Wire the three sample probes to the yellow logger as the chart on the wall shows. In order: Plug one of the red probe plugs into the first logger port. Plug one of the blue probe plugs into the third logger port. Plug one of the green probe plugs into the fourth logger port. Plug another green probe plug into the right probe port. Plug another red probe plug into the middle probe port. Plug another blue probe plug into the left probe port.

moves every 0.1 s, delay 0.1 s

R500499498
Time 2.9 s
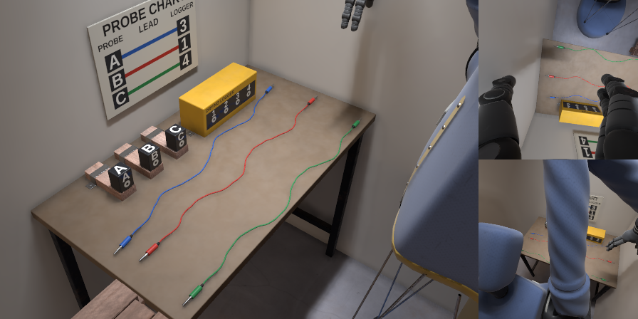C541 R594651586501600500449500414152t500408677i515590678m485590678e581502489

Re505498506
R501498499e514493507
Re516492507
R501498498
hold
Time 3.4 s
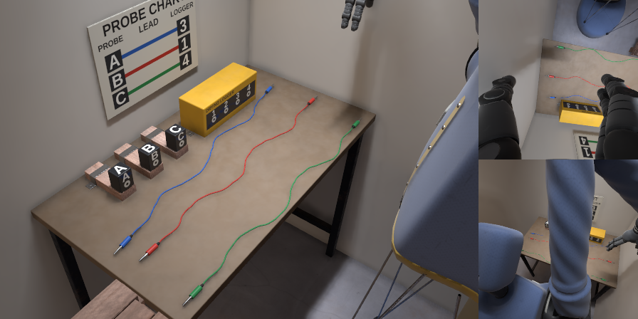C541 R594650586500600500449500414152t500408677i515590678m485590678e586500490

hold
hold
hold
hold
B501501503
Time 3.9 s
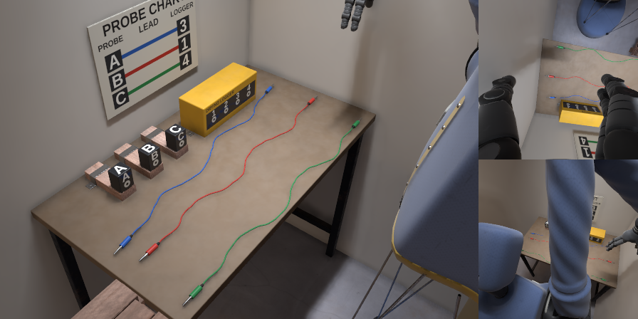C541 R594651586501600500449500414152t500408677i515590678m485590678e586500490

B502504513
B505508528
B508513543
B510517555
B512519565
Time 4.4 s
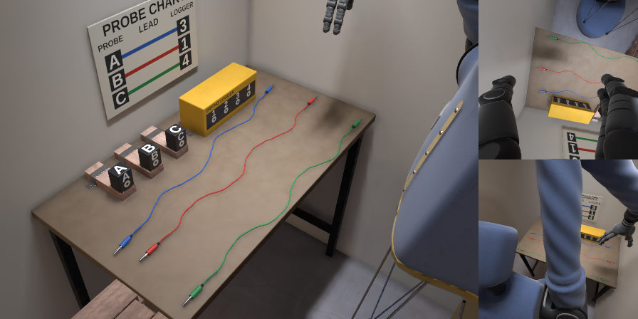C541 R574651579500600500458500409152t500408677i515590678m485590678e577500483

B513521571
B513522573
B512522571
B511520566
B510517558
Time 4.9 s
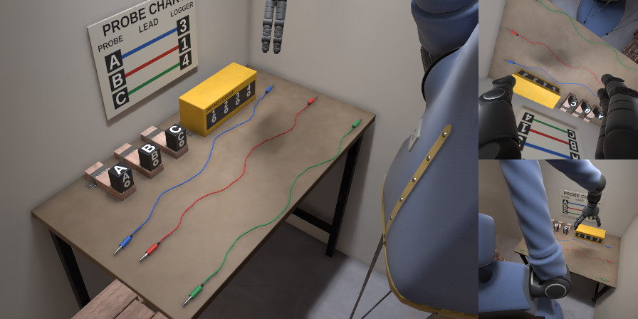C541 R524651550501600500482500402152t500408677i515590678m485590678e552500460

B509513545
B506509530
B503505514
hold
hold
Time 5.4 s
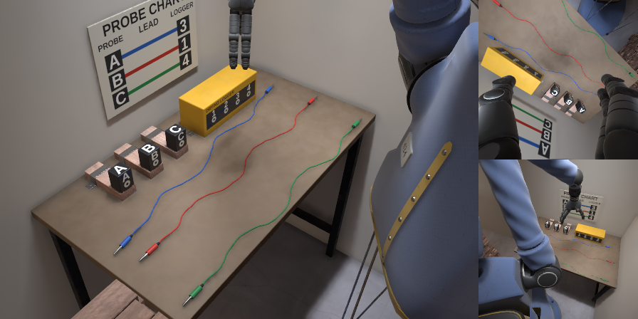C541 R504651533501600500494500400152t500408677i515590678m485590678e540500444

hold
hold
hold
hold
hold
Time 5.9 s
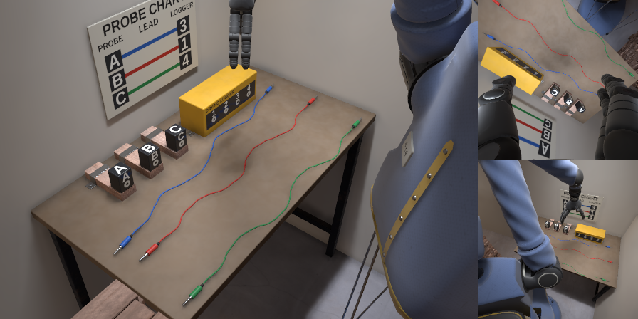C541 R504651533501600500494500400152t500408677i515590678m485590678e540500444

hold
R501497499
R501491498e497493503
R501482498e497484503
R501474499e498478503
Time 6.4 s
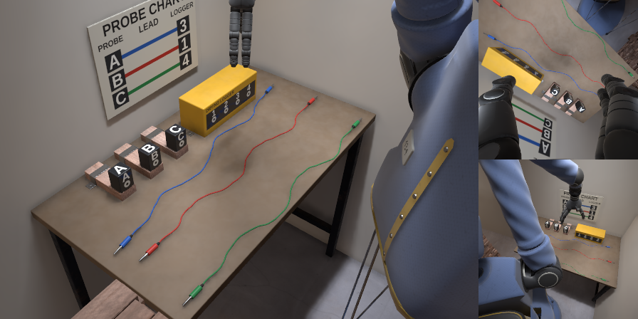C541 R504648533501600500494500400152t500408677i515590678m485590678e541499444

R502472499e499478502
R502474499e499479503
R501478499e497480504
R500484499e493482506
Re493489506
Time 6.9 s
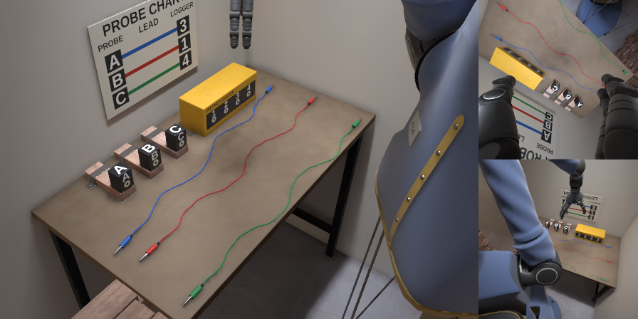C541 R504636533500600500494500400152t500408677i515590678m485590678e542487443

hold
R502499498
hold
hold
hold
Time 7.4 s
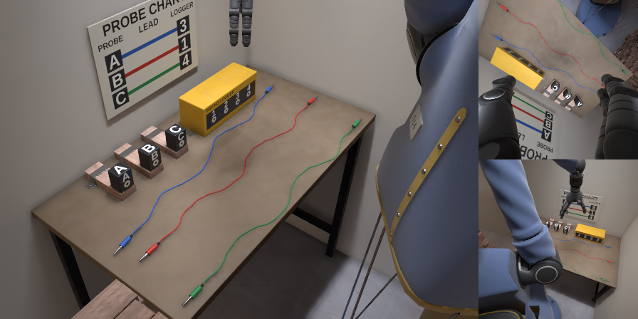C541 R504635533501600500494500400152t500408677i515590678m485590678e541484444

hold
hold
hold
hold
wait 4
R506506505t500505500i500495500m500495500
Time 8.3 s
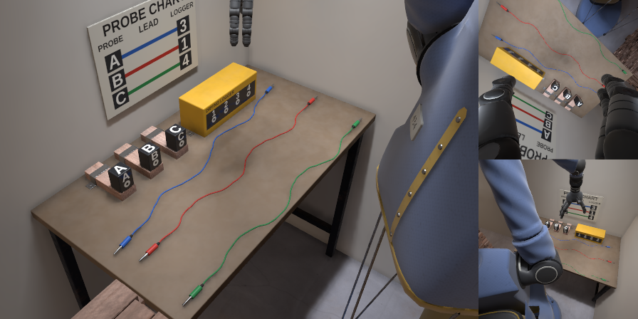C541 R504635533501600500494500400152t500408677i515590678m485590678e541484444

R512515512500501500500t500512500i500488500m500488500
R520527522500508500500
R526536529500516500500t500510499i500490499m500490499e477509546
R530543533500522500500t500507499i500489499m500489499e476512557
R532545535501526500500t500507500i500489500m500489500e476515562
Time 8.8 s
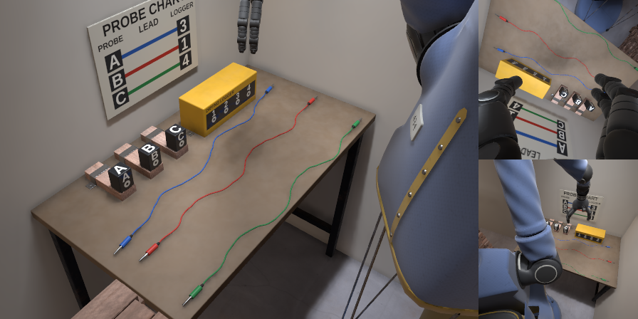C541 R513648544501600499478500402131t500422677i515576678m485576678e534486457

R533545535501529500500t500506500i500488500m500488500e478519565
R533545534501531500500t500507500i500487500m500487500e481522568
R532546534501533500500t500507500i500488500m500488500e484526570
R532546534501535500500t500508500i500488500m500488500e487529572
R532546535501536500500t500508500i500488500m500488500e491532572
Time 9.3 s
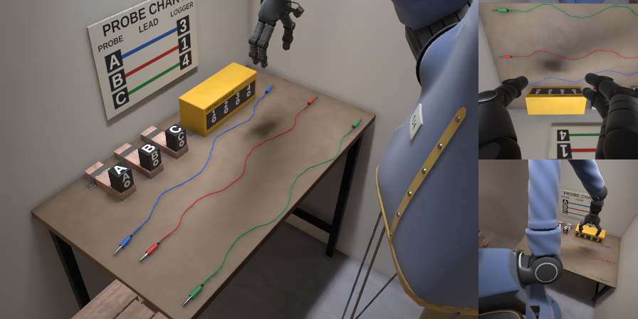C541 R530673563501600499430500429102t500432677i515557678m485557678e525496492

R531546535501536500500t500509500i500488496m500488496e496534572
R531547535501536500500t500509500i500488491m500488491e501537572
R531547534501536500500t500510500i500487484m500487484e506539571
R530547534501535500500t500510500i500488486m500488486e510540567
R531547534501535500500t500511494i500489491m500489491e514543566
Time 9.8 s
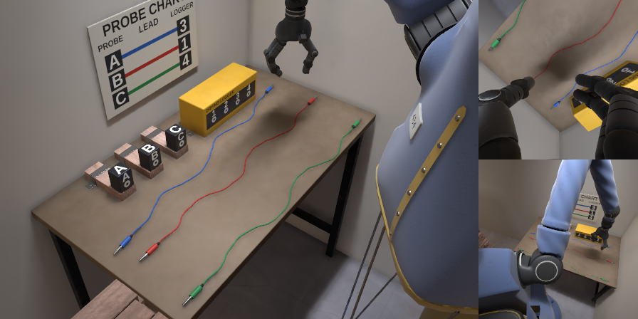C541 R547699582501600499401500487068t500446677i515537666m485537666e525513529

R531548534501533500500t500512489i500490497m500490497e518544564
R529547534502531500500t500512485i500494499m500494499
R529547533501528500500t500513487i500495500m500495500
R527543531501525501500t500510492i500496500m500496500
R524536526501519501500t500507497
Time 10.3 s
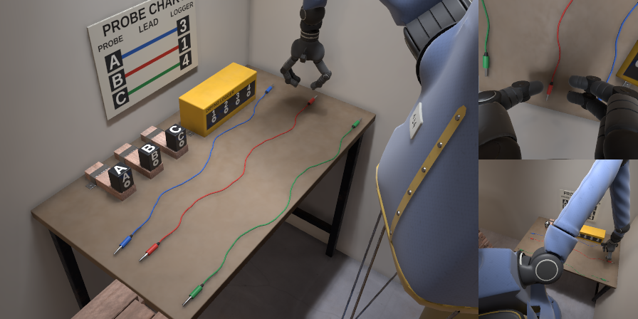C541 R563725600501600499409501542037t500466660i515526660m485526660e535535560

R520530521501514500500t500505500
R513520515502508500500t500505500
R508512509
R504505504501501500500t500505498i500498499m500498499
Rt500500499i500499500m500499500
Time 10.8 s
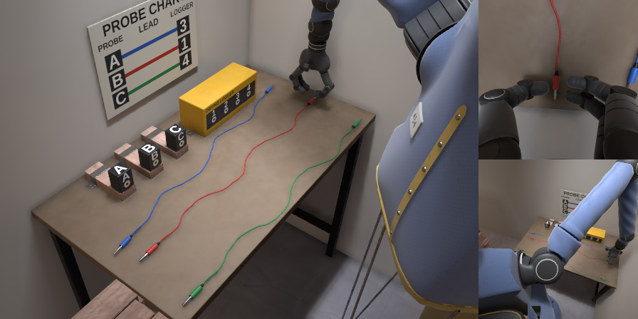C541 R570738609500600500418500558027t500474659i515523660m485523660e544548574

Rt500503499i500497499m500497499
Rt500501501i500501500m500501500
Rt500501501i500501500m500501500
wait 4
R501497498
R501497497
hold
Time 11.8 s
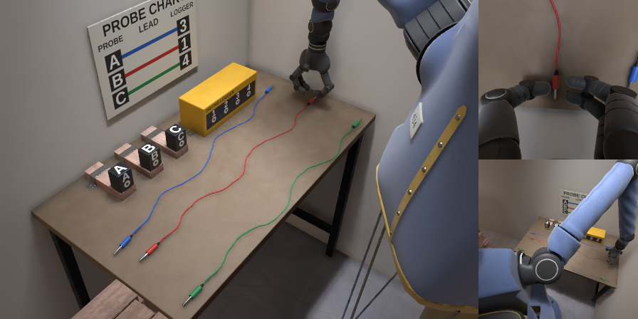C541 R570738609500600500419500558024t500476658i515523660m485523660e544549574

R501498499
hold
hold
R501501499
R501503499
R502504498
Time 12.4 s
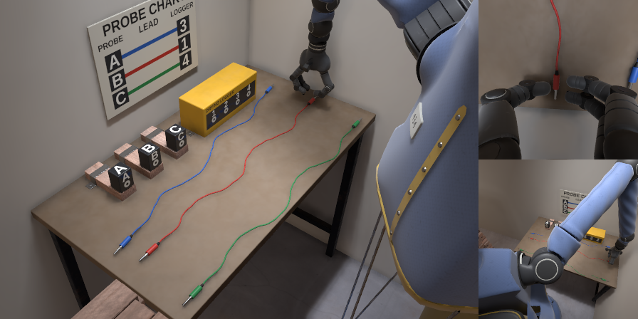C541 R571738609500600500419500558024t500476658i515523660m485523660e544549574

R502504498
R502504498
R501504499
R501504499
R501503499
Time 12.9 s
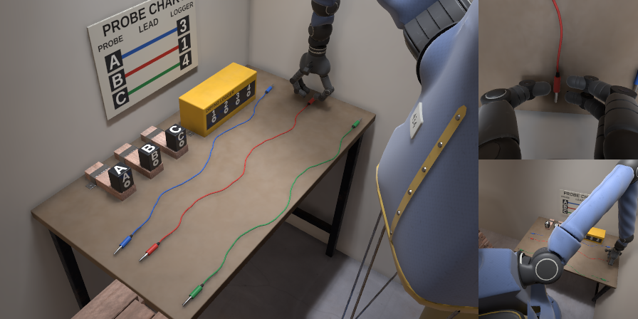C541 R571741609500600500419500558024t500476658i515523660m485523660e544551576

R501503498e507507507
R501504498e507508507
R501504499e504509506
R501504499e503510506
R501504499e503510506
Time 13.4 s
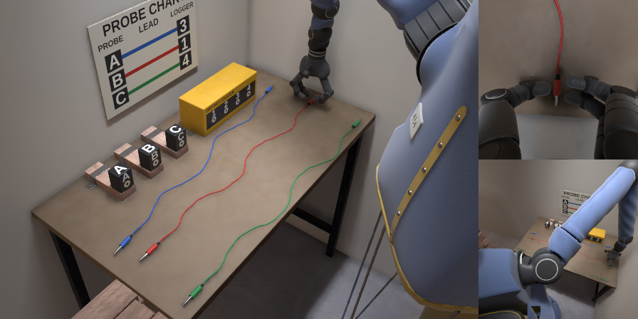C541 R571744609500600500419500558024t500476658i515523660m485523660e546553578

R502504499e503510506
R501504499e501510505
R501504499
R500504499
R500504499
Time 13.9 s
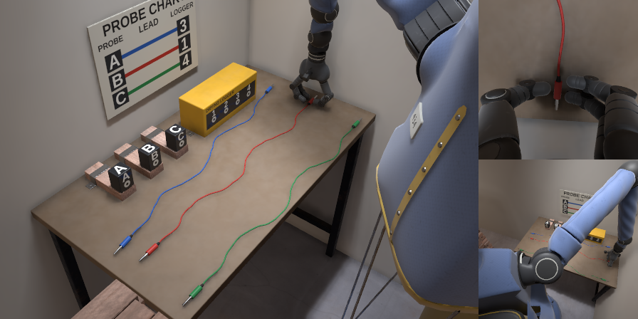C541 R571747608500600500419500558024t500476658i515523660m485523660e546556579

R500504499
R501504499
R501504499
R501498499
Ri500500501m500500501
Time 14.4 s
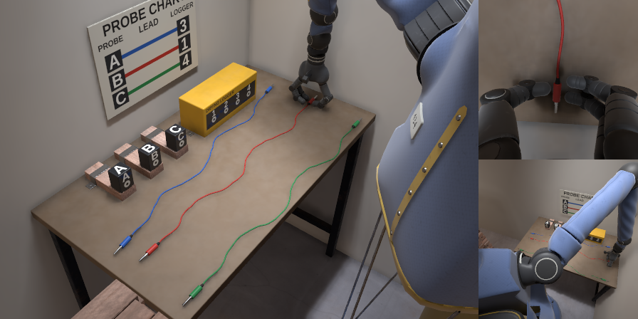C541 R571749608500600500419500558024t500476658i515522659m485522659e546558580

hold
hold
hold
hold
R501499497t500505500i500495500m500495500
hold
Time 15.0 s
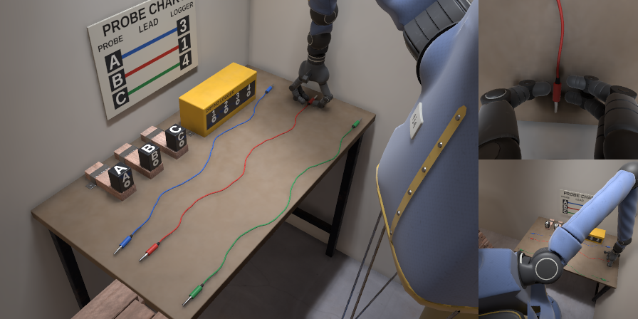C541 R571749608500600500419500558024t500476658i515523660m485523660e546557580

R501499497i500495500m500495500
Rt500503500i500495500m500495500
Ri500495500m500495500
Rt500503500i500495500m500495500
Rt500503500i500495500m500495500
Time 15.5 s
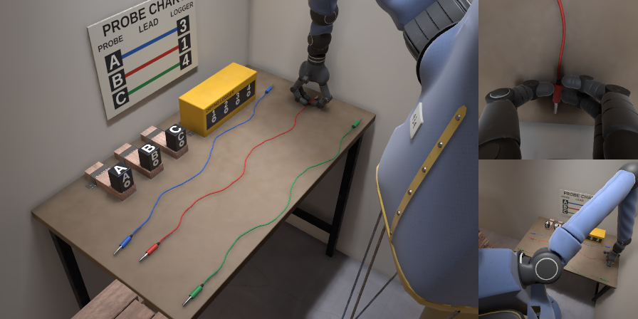C541 R571749608500600500419500558011t500482658i515515660m485515660e546557580

Rt500499500i500495500m500501500
Rt500499500i500499500m500499500
Rt500505497i500497498m500496498
Rt500511494i500494495m500491495
Rt500515492i500490494m500489494
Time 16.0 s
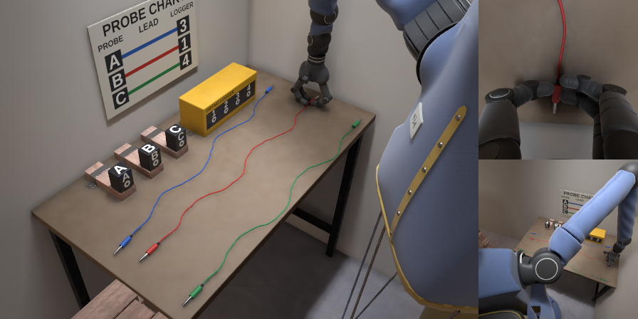C541 R571749608500600500419500558007t500483658i515511660m485513660e546557580

Ri500489494m500488494
hold
R501498500
Rt500513493
Rm500488494
hold
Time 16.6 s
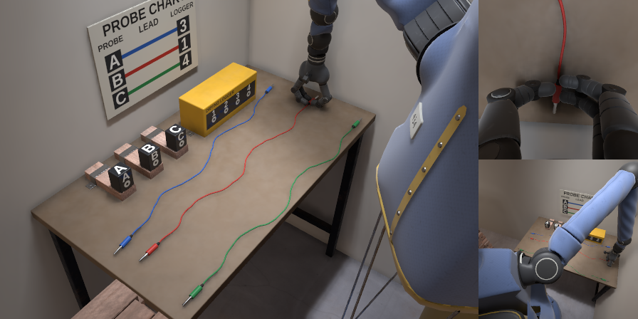C541 R571749608500600500419500558005t500485658i515511659m485513660e546557580

hold
R501488499
R499477497500499501500
R485470486500491501500
R470471475500481500500
R456479466501473500500
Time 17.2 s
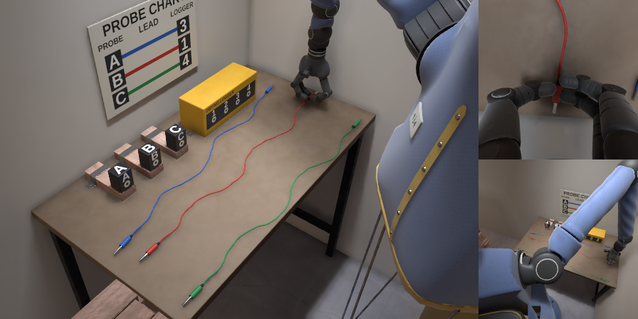C541 R569741606499600500416499554004t500485658i515511659m485513660e543551575

R450489461500468500500
R448495459500464500500
R450497461500463500500e458501466
R451498461500462500500e460502465
R452498462500463500500e462504464
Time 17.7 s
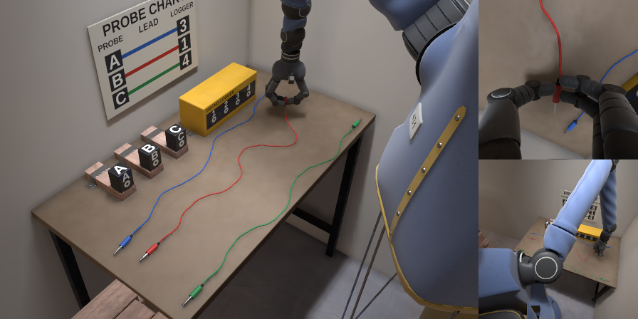C541 R543736587500600500400500498004t500485658i515511659m485513660e521545556

R451499461500462501500
R450500461500463501500
R450501460500466501500
R452502462500470500500
R459501468500477500500e464514451
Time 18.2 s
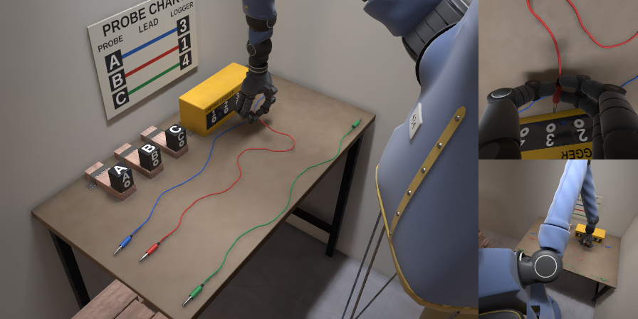C541 R516737567500600500424500435004t500485658i515511659m485513660e499546532

R467501474500483501500e462521446
R478500481500491501500e468523453
R487500488500496501500e477520466
R494499494e488514484
hold
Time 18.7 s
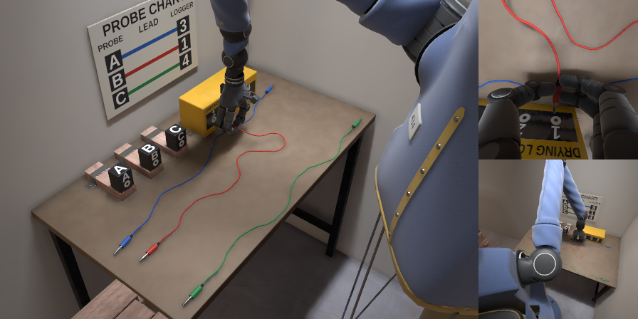C541 R500738555500600501444500417004t500485658i515511659m485513660e482553506

hold
hold
hold
hold
R500499499
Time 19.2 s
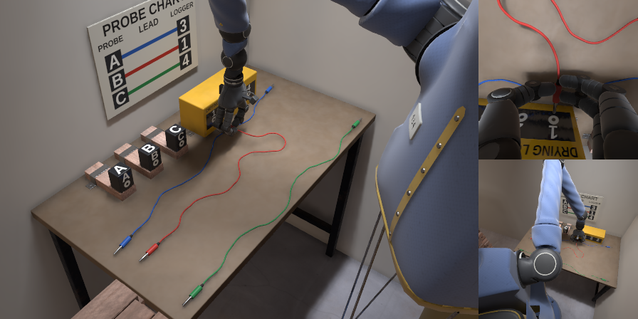C541 R499738555499600500444500417004t500485658i515511659m485513660e481554504

R499499501e495509497
R498498502500501499500e493511492
R497498502e492513491
R497499502e492514492
R497499503e492514492
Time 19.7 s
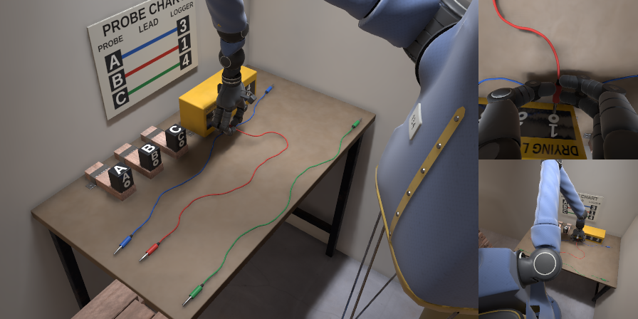C541 R498738556500600500443500418004t500485658i515511659m485513660e479557501

R497498502e493514492
R497498502e493515492
R497498503e493514492
R496498502e494514494
R496498503e494514494
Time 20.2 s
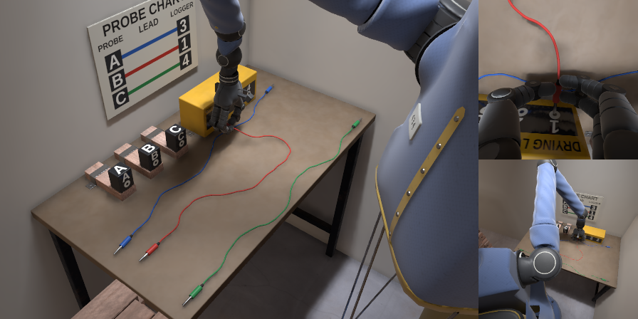C541 R496738558500600500443500418004t500485658i515511659m485513660e475562495

R496499502e494515494
R497498503e494516494
R497498503e495514495
R497498502e495514496
R496498503e495515495
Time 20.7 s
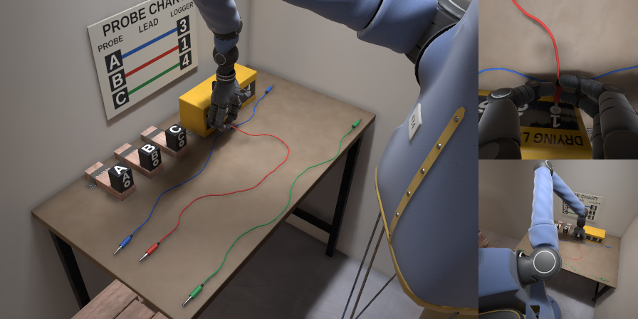C541 R493738560500600500444500417004t500485658i515510659m485513660e472568490

R496498503e496513497
R495498503e498510501
R495498504
R495498504
R495498504
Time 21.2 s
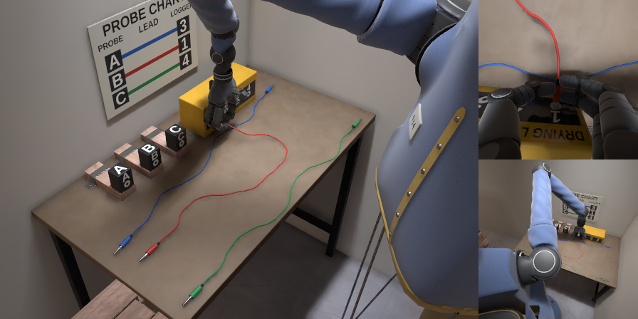C541 R491738561500600500443500418004t500485658i515511659m485513660e471572487

R494498505
R493498506
R492497506
R493497505
hold
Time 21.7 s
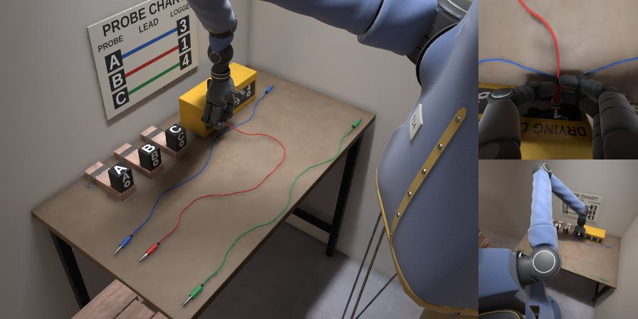C541 R489738563500600500444500417004t500485658i515511659m485513660e471572488

hold
hold
R500498500
R502497498
R503497498
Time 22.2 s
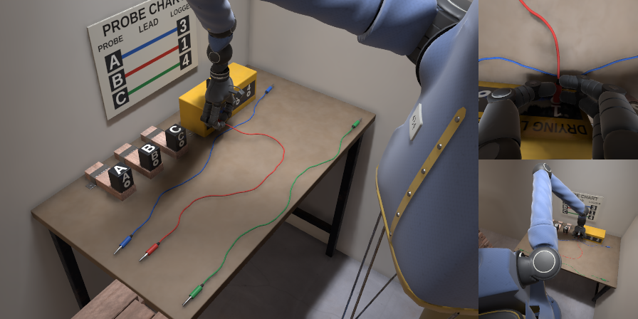C541 R489738563500600500444500417004t500485658i515510659m485513660e471572488

R502498498499500500500
hold
R502497499
hold
hold
